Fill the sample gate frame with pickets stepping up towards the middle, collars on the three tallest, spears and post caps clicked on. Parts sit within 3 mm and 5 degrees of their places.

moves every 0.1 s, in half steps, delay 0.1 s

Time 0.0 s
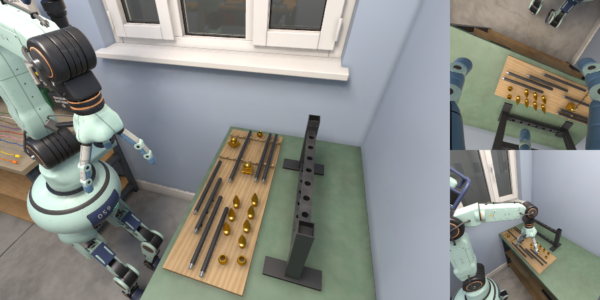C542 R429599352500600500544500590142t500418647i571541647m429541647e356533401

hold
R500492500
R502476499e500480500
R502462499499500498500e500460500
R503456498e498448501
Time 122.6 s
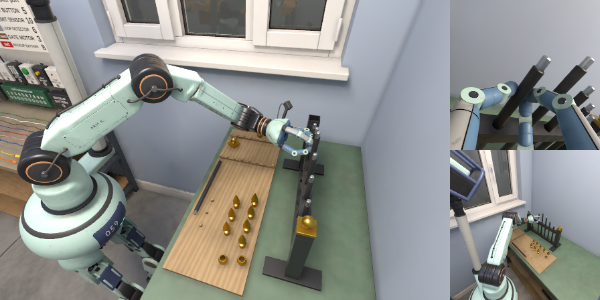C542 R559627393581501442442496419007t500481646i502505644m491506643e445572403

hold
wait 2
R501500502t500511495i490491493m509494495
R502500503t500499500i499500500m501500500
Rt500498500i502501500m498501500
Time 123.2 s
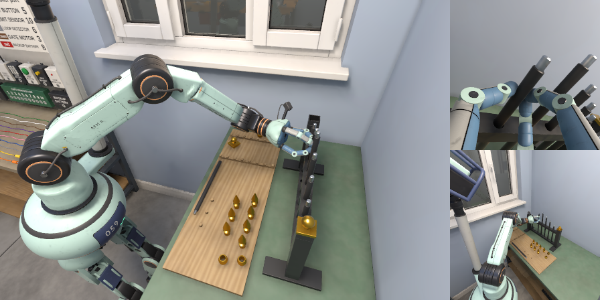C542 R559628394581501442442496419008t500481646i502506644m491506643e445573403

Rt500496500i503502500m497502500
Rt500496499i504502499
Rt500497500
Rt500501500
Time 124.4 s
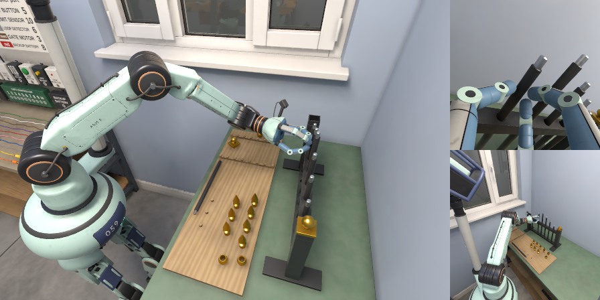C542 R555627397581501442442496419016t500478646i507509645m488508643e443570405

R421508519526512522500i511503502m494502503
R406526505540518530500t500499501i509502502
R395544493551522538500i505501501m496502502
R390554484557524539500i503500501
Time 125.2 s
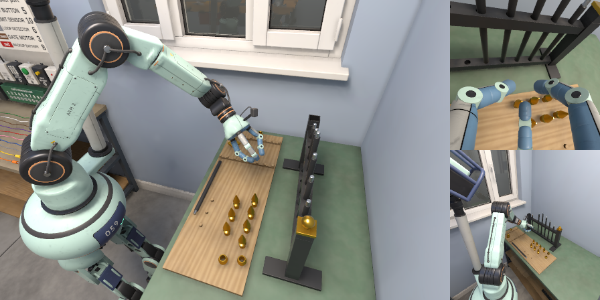C542 R513643398552566445421512440028t500477647i519511647m481511646e423545399

R392560481558544525500
R391560482555548524500
R392560481554552522500
R395562481550558520500
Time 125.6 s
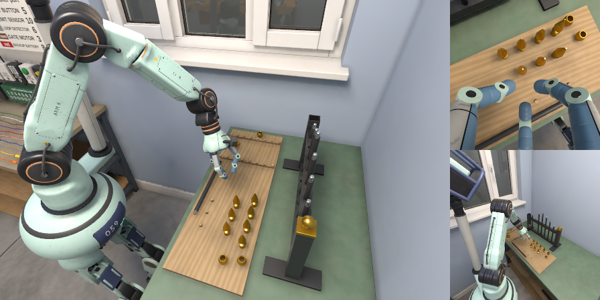C542 R489657394523591467405515474029t500477647i519511647m481512646e417538390

R402564482544560516500
R420564485535554512500
R443560489527546510500
R468546493516530507500
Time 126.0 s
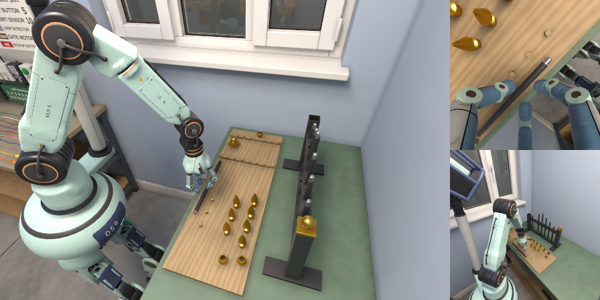C542 R467671391504600493402506519029t500477647i519511647m481512646e417537383

R486528496506514503500
R495514499
hold
hold
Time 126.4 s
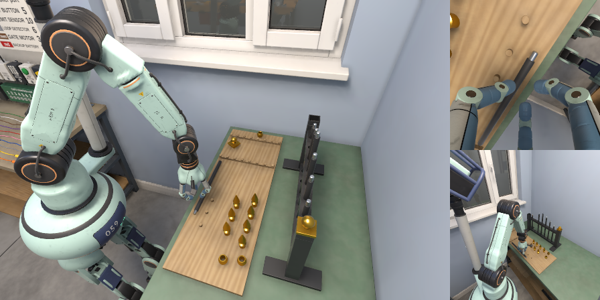C542 R463678390501600500406501533029t500477647i519511647m481512646e421539381

hold
R503510501
R501522502
R501534502
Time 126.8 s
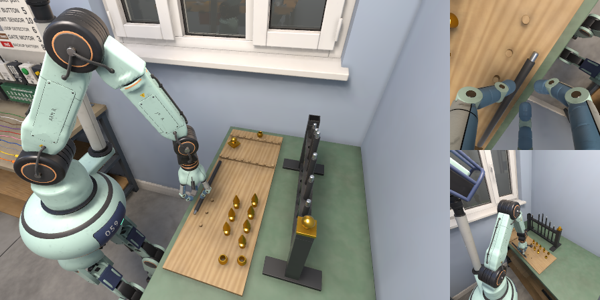C542 R463680390501600500406501533029t500477647i519511647m481512646e421540381

R500544500
R500544500
R500536500
R500526500
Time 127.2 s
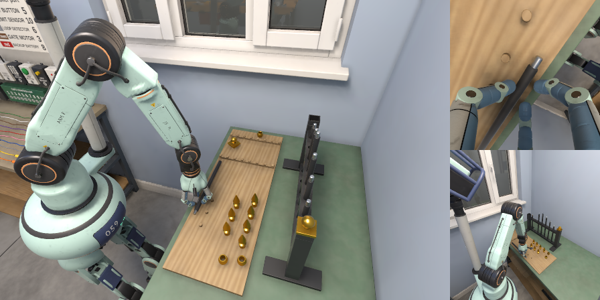C542 R463689391500600500405500533029t500477647i519511647m481512646e428545382

R500518500
R500510500
hold
hold
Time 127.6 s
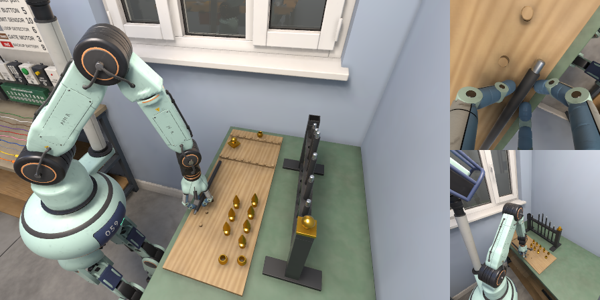C542 R463692391501600500405501533029t500477647i519511647m481512646e431548383

Rt500506500i495497500m503498501
hold
Rt500506500m504497501
Rt500501500i499500500m505497500
Rt500500499i500500499m506496499
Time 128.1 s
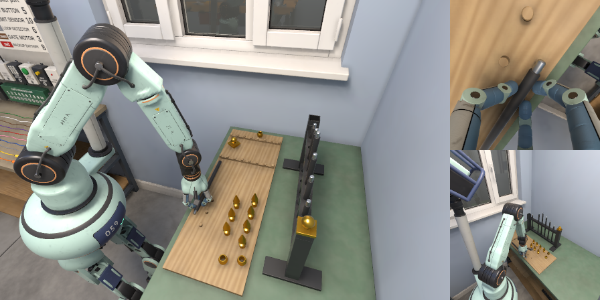C542 R463692391501600500405501533023t500481648i516510647m483510647e431548383

Rm506496499
Rm506496499
Rm505496499
Rm505496499
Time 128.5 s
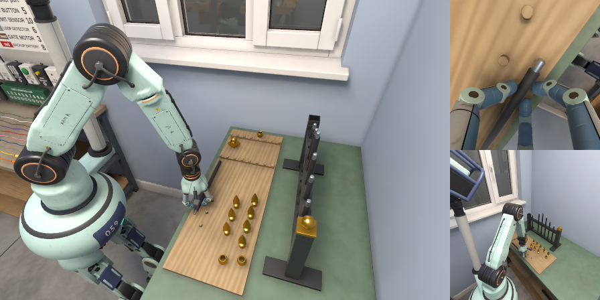C542 R463692391501600500405501533021t500479647i516510646m487508647e431548383

Rm506496499
hold
Rt500509496i491495496m510493494
Rt500517492i482489490m519488487
Rt500524487i476485483m525484479
Rt500522488i481488486m521484482
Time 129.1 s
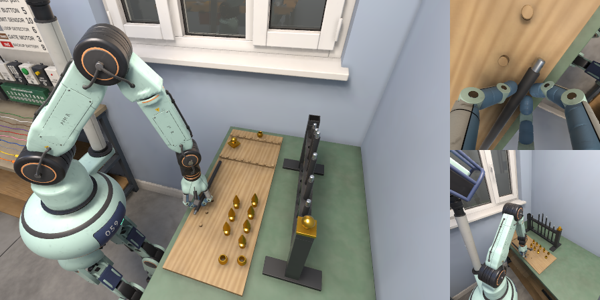C542 R463692391501600500406501533012t500480646i510507644m494507645e431548383

Rt500522489i484489488m518485484
hold
hold
R498496501498500501500
R497488502493498499500
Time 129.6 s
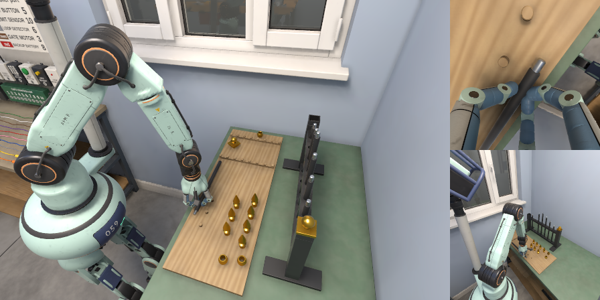C542 R463692391501600500406501533008t500481646i507506642m496506643e431548383

R496474505485498497500
R496462509476498495500
R501446513466494492500
R505434518457492490500
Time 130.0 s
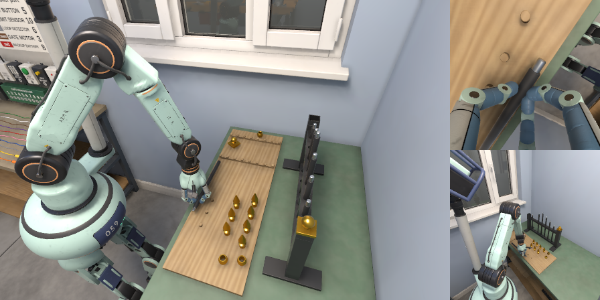C542 R462687391502599489405506531008t500482646i507507642m497507643e427545386

R514424524451488487500
R522418531447484484500
R526416538446480482500
R528420546446476487500
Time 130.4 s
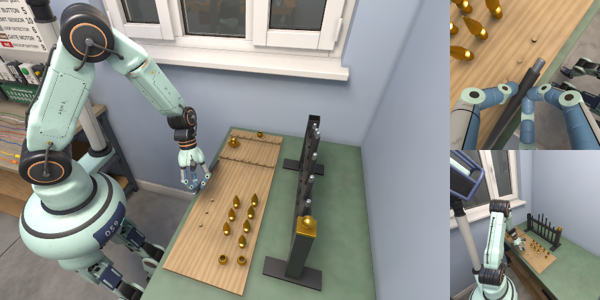C542 R465670395515589457405524518008t500482646i507507642m497507643e418540397

R532424553447472491500
R537432557449470495500
R540438562450468496500
R544446565452466500500
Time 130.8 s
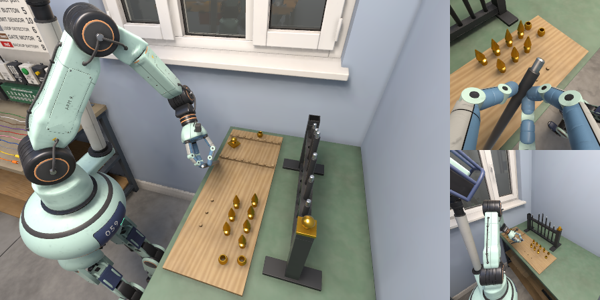C542 R473653406533565432407533487008t500482646i507507642m497507643e415543410

R549452571455462505500
R553458573458462510500
R556458574459462512500
R560454569461462513500
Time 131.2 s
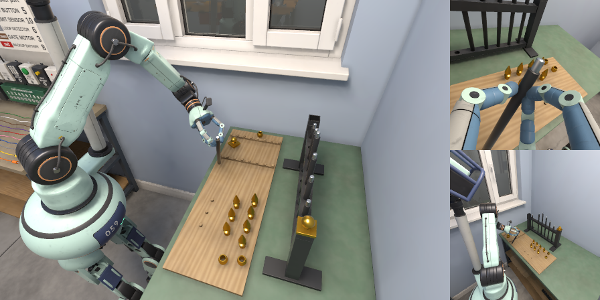C542 R484641421551542425414520453008t500482646i507507642m497507643e416550421

R566444552470470508500
R573432532478476501500
R584422505487482494500
R589418482496488489500
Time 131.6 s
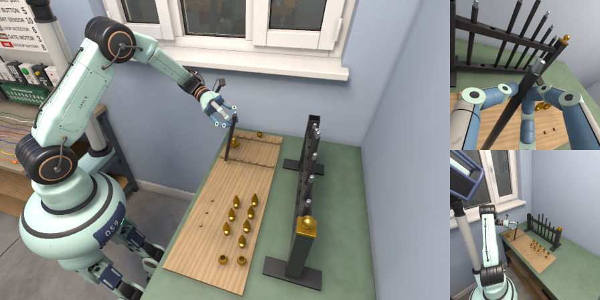C542 R499628433565528430426502432008t500482646i507507642m497507643e417553425

R593414465500490488500
R594414458499488487500
R593416457495486487500
R594414456491484489500
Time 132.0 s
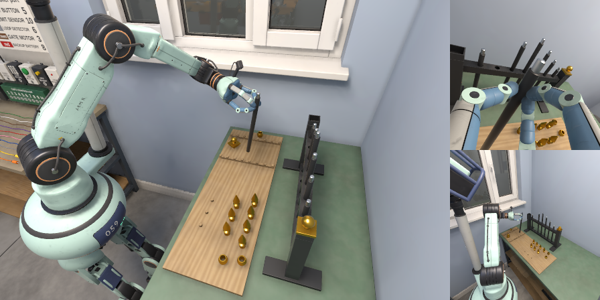C542 R519610427573521435432507427008t500482646i507507642m497507643e420550417

R593414454489482488500
R592416452489482488500
R592418452491480489500
R591420453492480491500
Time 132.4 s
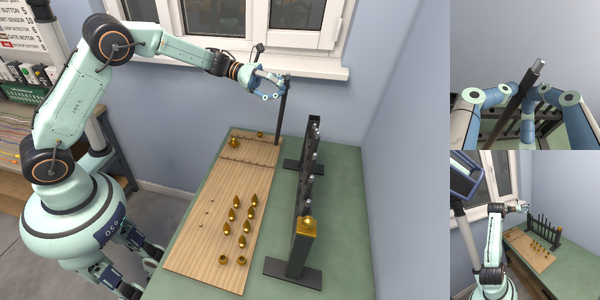C542 R539591418581509443442507419008t500482646i507507642m497507643e423548408

R583436455491480492500
R571460459490482494500
R550492471492486498500
R530518483496490500500
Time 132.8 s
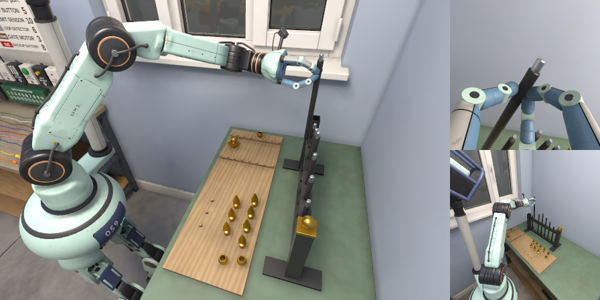C542 R557577409589501454454504411008t500482646i507507642m497507643e428549401

R514526492496494500500
R504520495
R501512497
hold
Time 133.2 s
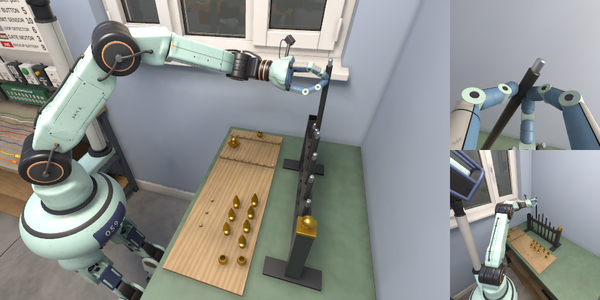C542 R562581407591499458458501409008t500482646i507507642m497507643e430551400

hold
hold
R500502500503500501500
R500506500
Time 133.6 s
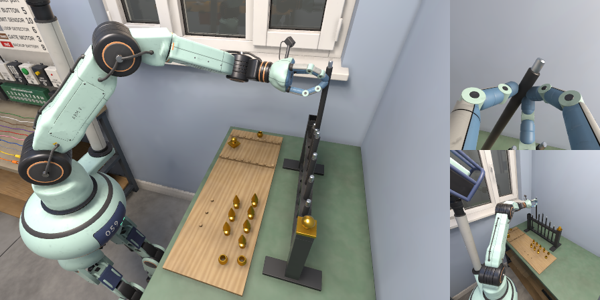C542 R562581407591499458458501409008t500482646i507507642m497507643e430551400

R498510501504500502500
R498512501505500501500
R501510502
R501510502503500501500
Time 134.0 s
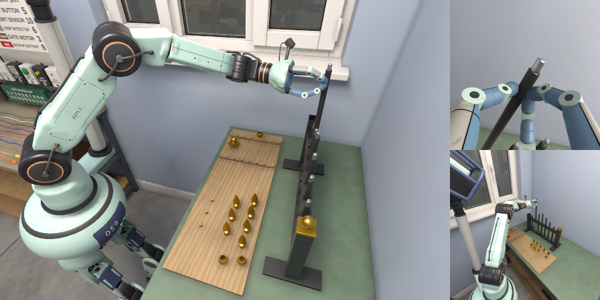C542 R561583407591502458458504409008t500482646i507507642m497507643e430551400

R500510500
R500510500
R500508500
hold
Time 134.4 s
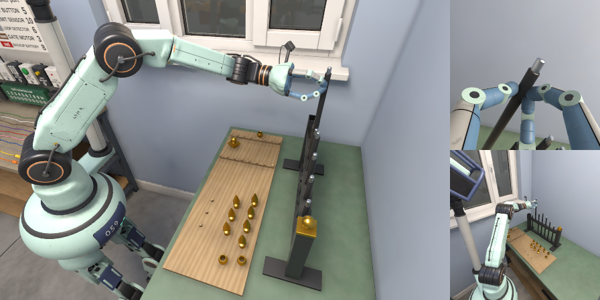C542 R562586408591502458458505409008t500482646i507507642m497507643e431552400

hold
hold
R499516498
R500534500
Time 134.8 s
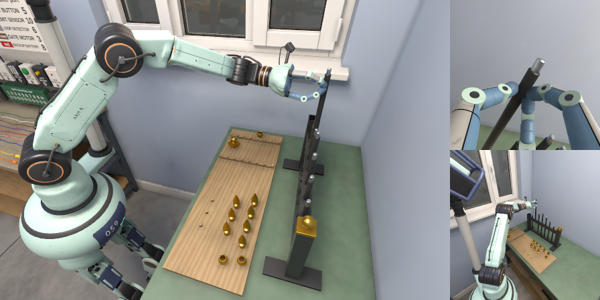C542 R562586408591502458458505409008t500482646i507507642m497507643e431552400

R502558499
R500578500
R500588500
R500590500
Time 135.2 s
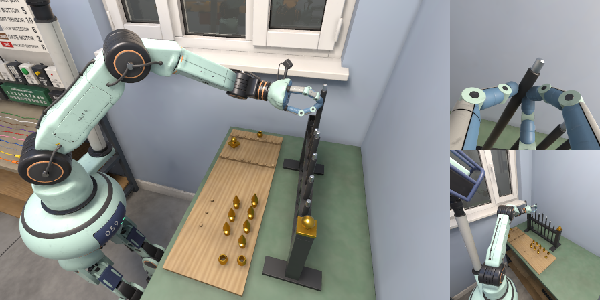C542 R562601408591503458458505409008t500482646i507507642m497507643e434556401

R500588500
R500586500
R500572500
R498558501
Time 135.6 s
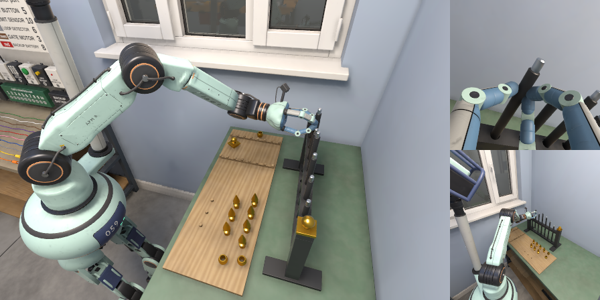C542 R562620407591503458458505409008t500482646i507507642m497507643e440565404

R498538501
R500522500
R500510500
hold
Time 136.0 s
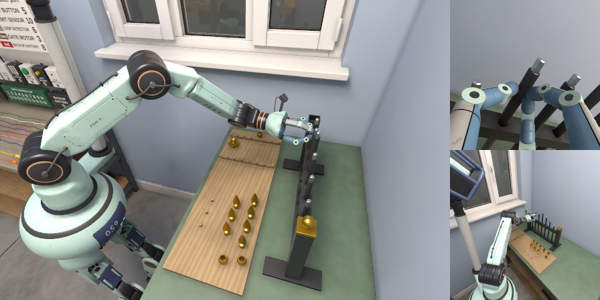C542 R562627408591502458458505409008t500482646i507507642m497507643e443570405

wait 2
R500502500
R500504500501500502500
R500508500
R500508500
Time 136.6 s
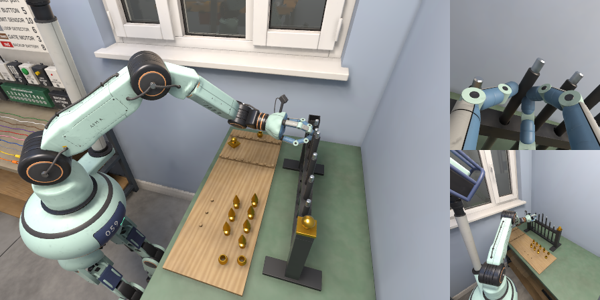C542 R562628408591503458458505409008t500482646i507507642m497507643e443571405

R500510500
R500510500
R500510500
R500510500
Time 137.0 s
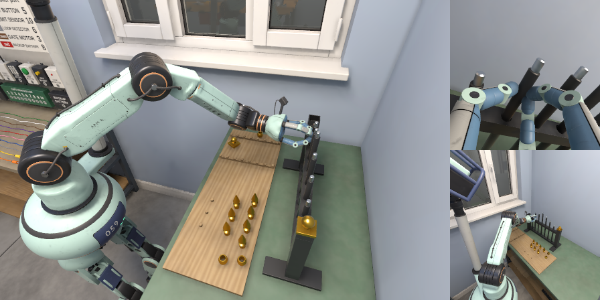C542 R562630408591503458458505409008t500482646i507507642m497507643e444572405

R500510500
R500510500
R500508500
R500508500
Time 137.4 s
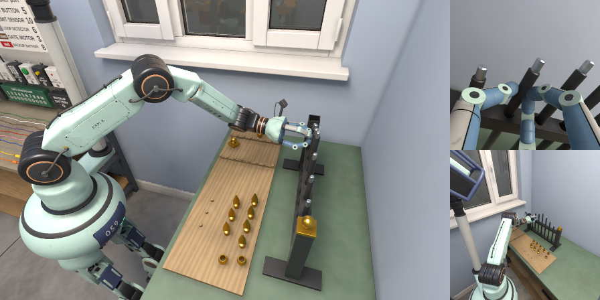C542 R562633408591503458458505409008t500482646i507507642m497507643e445574406

R500506500
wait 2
Rt500511495i491494494m509492493
R500498500t500501500i499500500m501500500
R500496500t500498500i502501500m498501500
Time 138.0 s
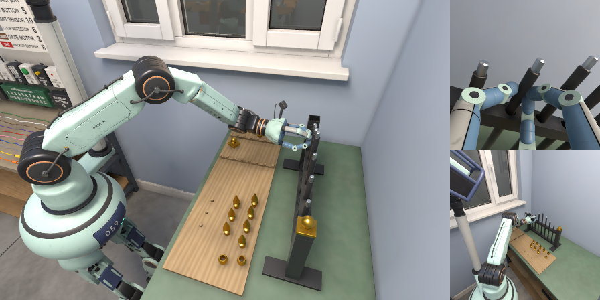C542 R562634408591503458458505409008t500482646i507507642m497507643e445575406

R500492500t500497500i502501500m497501500
R500490500
R500492500
R500492500
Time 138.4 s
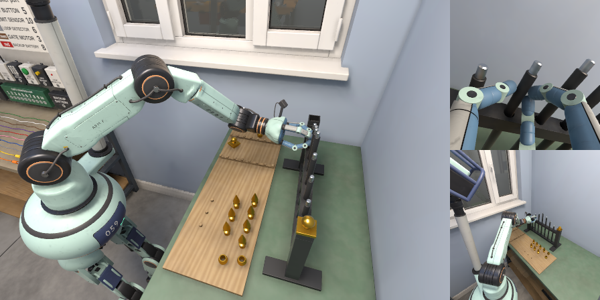C542 R562632408591503458458505409014t500478647i509508643m494509644e445574406

R500494500t500502500
R500496500
hold
Rt500501499
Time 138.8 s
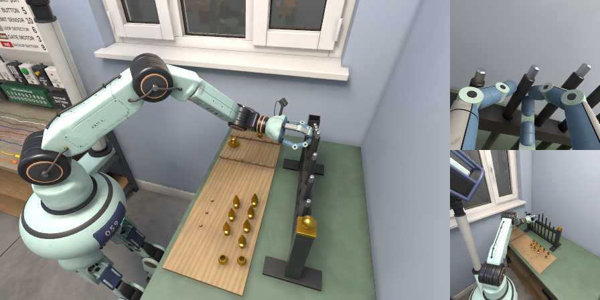C542 R562631408591503458458505409013t500479647i510508643m493509644e444573405

hold
R498500501t500501499
R491498505
R480494509
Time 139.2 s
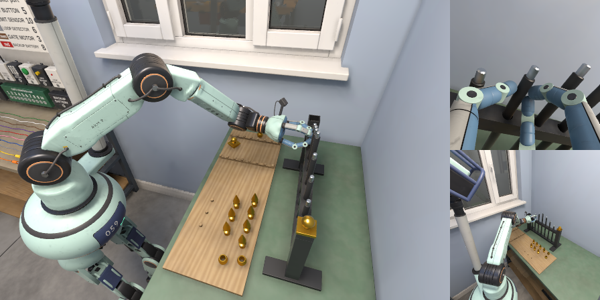C542 R561631408591503458458505409013t500479646i510508643m493509644e444573406

R462488517
R446484519502502503500i504501501m493502501
R430488503509510508500t500499501i506502503m491502502
R422496480518520515500i507502503m490502502
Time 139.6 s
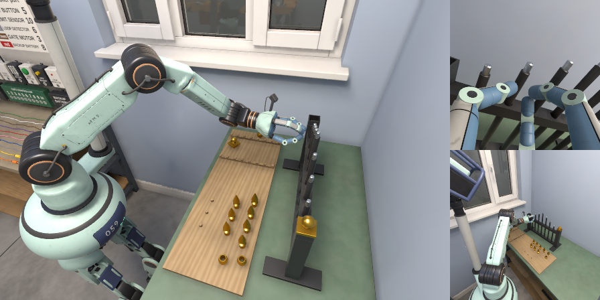C542 R552628411590506457457505410015t500480646i511508643m491509644e440567407

R419508447526530522500i505502503m493501502
R418520420534536527500
R424526403535540526500i502501501
R429530395537544525500
